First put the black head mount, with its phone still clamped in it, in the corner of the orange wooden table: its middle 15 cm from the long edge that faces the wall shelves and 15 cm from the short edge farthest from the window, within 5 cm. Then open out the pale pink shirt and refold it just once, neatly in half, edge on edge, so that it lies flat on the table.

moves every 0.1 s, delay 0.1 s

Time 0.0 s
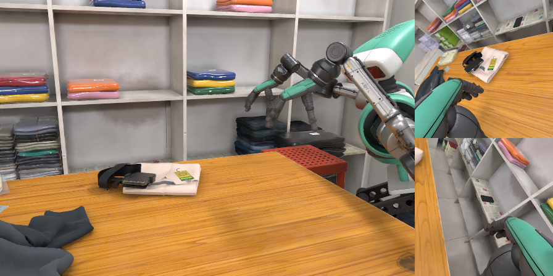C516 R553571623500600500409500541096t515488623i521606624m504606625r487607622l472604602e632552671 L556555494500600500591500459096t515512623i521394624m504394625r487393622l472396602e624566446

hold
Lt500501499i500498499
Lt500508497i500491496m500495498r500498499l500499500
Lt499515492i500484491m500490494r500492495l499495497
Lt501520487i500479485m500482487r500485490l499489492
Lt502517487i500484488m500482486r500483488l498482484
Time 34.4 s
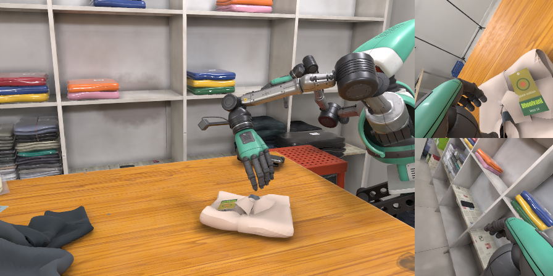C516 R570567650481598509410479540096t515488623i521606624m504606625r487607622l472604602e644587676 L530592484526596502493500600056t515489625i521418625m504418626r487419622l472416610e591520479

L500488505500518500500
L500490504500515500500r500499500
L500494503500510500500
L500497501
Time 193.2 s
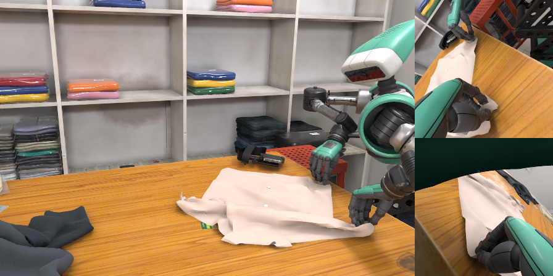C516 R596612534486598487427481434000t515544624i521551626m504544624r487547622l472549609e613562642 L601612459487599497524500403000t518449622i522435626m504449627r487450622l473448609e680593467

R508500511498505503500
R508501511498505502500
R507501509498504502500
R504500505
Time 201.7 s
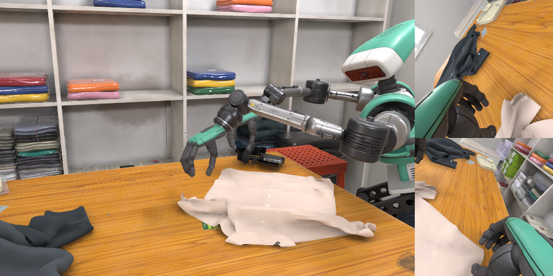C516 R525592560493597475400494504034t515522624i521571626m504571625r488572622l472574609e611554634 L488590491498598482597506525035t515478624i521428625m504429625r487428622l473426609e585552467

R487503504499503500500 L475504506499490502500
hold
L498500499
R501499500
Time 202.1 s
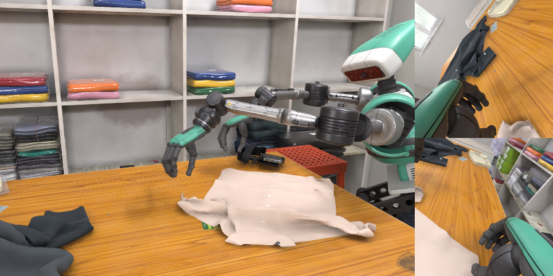C516 R520593562493596474400495507034t515522624i521571626m504571625r488572622l472574609e611555632 L479591494499598481593508536035t515478624i521428625m504429625r487428622l473426609e580551474

hold
hold
R494510499500503500500 L501508503501505499500
R489520497501506499500 L502517507503510497500e504501495
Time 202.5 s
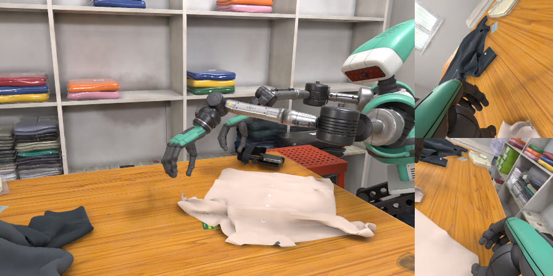C516 R520594562493596475400495508034t515522624i521571626m504571625r488572622l472574609e610556631 L479591494498598481593509535035t515478624i521428625m504429625r487428622l473426609e580551474

R486527495501507499500 L502525510505513496500e505501494
R486527495501507499500 L501525511506514496500
R491527498501505499500 L502526509505511497500
R495522499 L501524507503507498500e502503498
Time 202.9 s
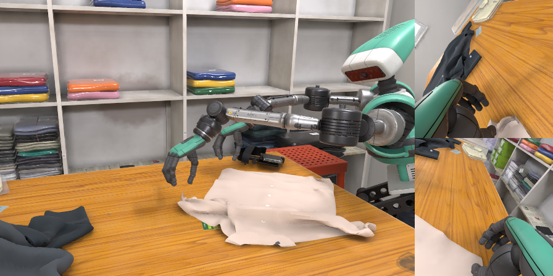C516 R515605561493597476402497517034t515522624i521571626m504571625r488572622l472574609e609561622 L480601498501599487598501518035t515478624i521428625m504429625r487428622l473426609e581552472

R499518500 L502523504502503499500
R500513499 L501520502
R501511500 L501517500
R500509500 L500512500e499500501
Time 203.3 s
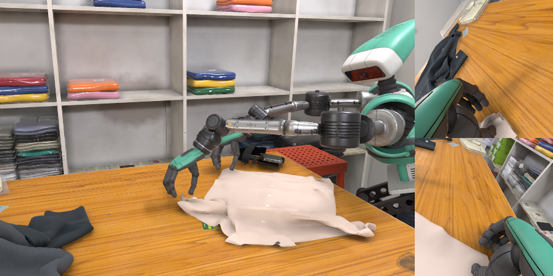C516 R514612560492597477402497518034t515522624i521571626m504571625r488572622l472574609e609564621 L480610499502599490599500514035t515478624i521428625m504429625r487428622l473426609e581553472

R500506500 L501506500e501497500
hold
L500500500
hold
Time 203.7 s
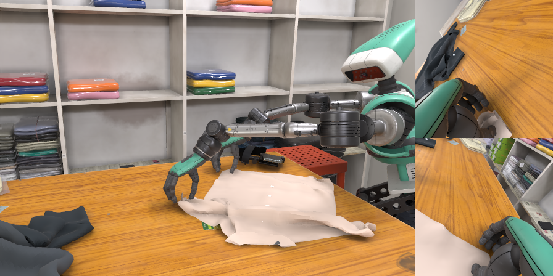C516 R514613560492597477402496518034t515522624i521571626m504571625r488571622l472574609e609565621 L480612499502599490599500514035t515478624i521428625m504429625r487428622l473426609e581553472

hold
R499502500500500495500 L500501500
R499503500500500491500t499501500r499501500 L500503500
hold
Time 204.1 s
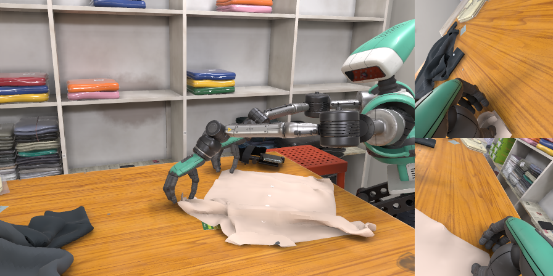C516 R514613560496597477402500518034t515522624i521571626m504571625r488571621l472574609e609565617 L480613499502599490599500514035t515478624i521428625m504429625r487428622l473426609e581553472

R500504500500500497500
Rt500499500m499500501
Rt500499500
R501504500r499501501
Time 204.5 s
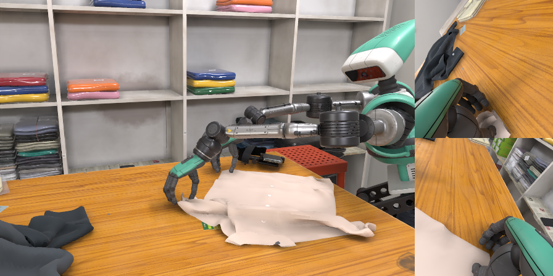C516 R514613560499597477402504517034t515522624i521571626m504571625r487571621l472574609e609564615 L480613499502599490599500514035t515478624i521428625m504429625r487428622l473426609e580553472

R502505500503501503500 L500500500
R502505500505500507500m500501501
R502505500504500506500r500501501
hold
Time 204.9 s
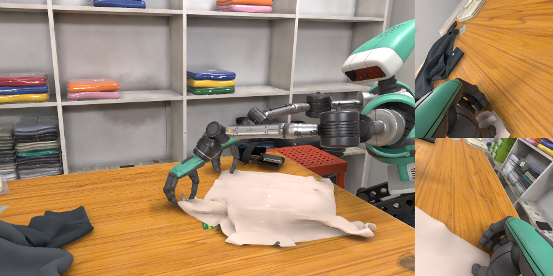C516 R514613560493598482402496517034t515522624i521571626m504571626r487572622l472574609e609564618 L480613499502599490599500514035t515478624i521428625m504429625r487428622l473426609e581553472

Rr501500500 L499501500
R500504500500500500500
Rr500499499
hold
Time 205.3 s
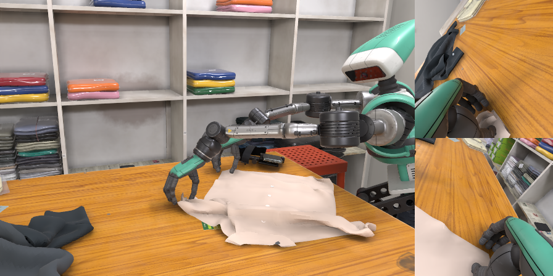C516 R514613560492598482402496518034t516523624i521571626m504572626r488572622l472574609e609564618 L480614499502599490599500514035t515478624i521428625m504429625r487428622l473426609e580553473

Rt499501501i500497500m500496500r500497500l500497500 Lt500497500i500503500m500502500r500503500l500503500
Rt499503501i500494500m500494500r500495500l500495500 L500500500t500494500i500505500m500505500r500505500l500505500
Rt499504500l500495500 Li500505500r500505500
Rt500505500i500494500m500494500r500495500l500495500 Lt500495500i500505500m500505500r500506500l500505500
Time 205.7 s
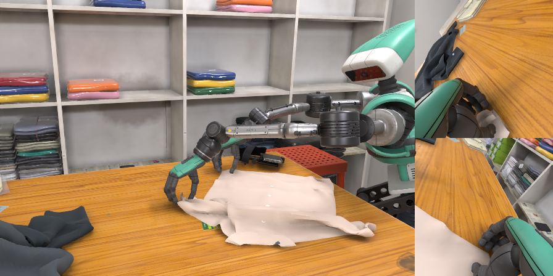C516 R514613560493598482402496518028t515524625i521567626m504567626r487568622l472570609e609564618 L480614499502599490599500514027t515474624i521432625m504432625r487432622l473430609e580553472

Rt500506500i500494500m500494500r500495500l500495500 Lt500496500i500505500m500505500r500506500l500505500
Ri500494500m500494500r500495500l500494500 Lt500496500i500505500m500505500r500506500l500505500
Rt499506500i500494500m500494500r500495500l500494500 Lt500496500i500505500m500505500r500506500l500505500
Rt499506500i500494500m500494500r500495500l500494500 Lt500496500i500505500m500505500r500506500l500505500
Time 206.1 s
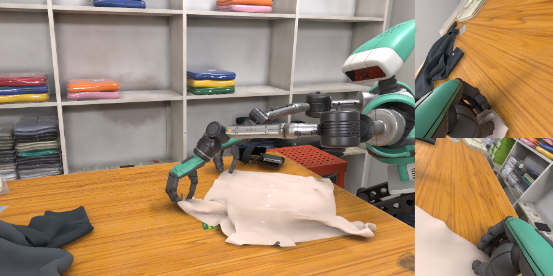C516 R514613560493598482402496517016t516529625i521559626m504560626r487561622l472562609e609564618 L480614499502599490599500514015t515469624i521439626m504438625r487440622l473437609e581553472

R499505501t499507500i500494500m500494500r500495500l500494500 Lt500496500i500506500m500505500r500506500l500505500
Rt499507499i500494499m500494499r500495500l500494500 Lt500496500i500506500m500505500r500506500l500505500
R499505501t499508499i500493499m500494499r500495500l500494500 Lt500495500i500506500m500505500r500506500l500505500
Rt499503499i500494499m500494499r500495500l500494500 Lt500495500i500506500m500505500r500506500l500505500
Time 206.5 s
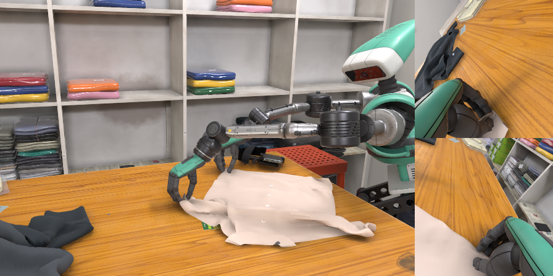C516 R514613560492598482402495517006t516533625i521553626m504554626r487555622l472555610e609564618 L480613499502599490599500514005t515464625i521445626m504445625r487447622l473443609e581553472

Ri500494499m500494499r500495500l500494500 Lt500495500i500507499m500505500r500506499l500505500
Rm500493499r500495500 Lt500493500i500508498m500505500l500505500
Rt499506499i500498499m500498499r500495500 Lt500496499m500506499l500505500
Rt501522493i499491496m501495497 Lt500487496i499508497m500504498
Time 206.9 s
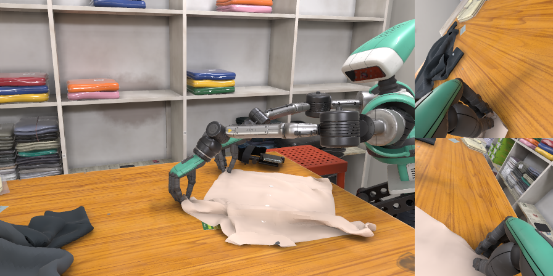C516 R514613560492598482402495518004t516531625i521549625m503551626r487549622l472549610e609564618 L480613500502599490599500514002t515465626i522449626m504448627r487453621l473449609e581553472

Rt503538483i498483491m501491494 Lt503469487i497516493m501508495
Rt505548474i497477488m501487493 Lt505455476i496524488m501512493
Lt506451471i494526486m501514492
hold
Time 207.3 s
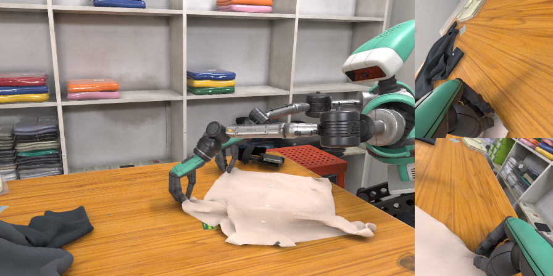C516 R514613560492598482402495518000t517534625i521549625m509550625r487547622l472549610e609564618 L480613499502599490599500514000t515463626i523449626m503448626r487453621l473451609e581553472

R499504501i497476487 L499500500i495527486
R500499501501500502500 L498495500
R500492501501500504500 L498489499
R500487500501500505500 L498485499
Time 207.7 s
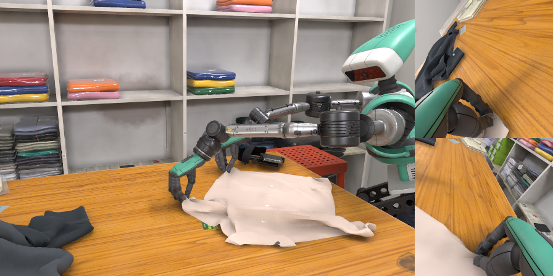C516 R514612560490598482402493517000t517535625i521549625m509551625r487547622l472549610e609563620 L480612499502599490599500514000t515463625i522449626m509448626r487453621l473451609e581552472

R500483500501500505500t504543477i497477488 L499483499
R501482500501500504500t503536483i497481491m496490495 L499483500
R501484500500500504500t502529488i498486493m496492496 L499485500
R500490500t501525491i498488495m498493497 L499491500
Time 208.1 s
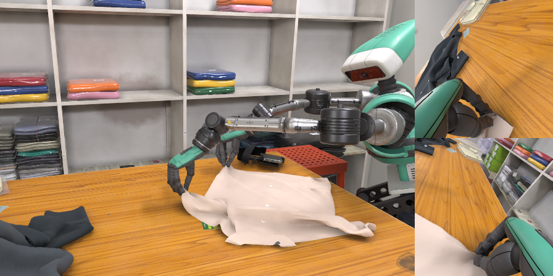C516 R514606560485597483402488518000t516535625i522549625m505551626r487547622l472549610e609561622 L479606499502599490599500514000t515463625i522449626m509448626r487453621l473451609e581551473

Ri497487495m501492497
hold
Ri500486494
hold
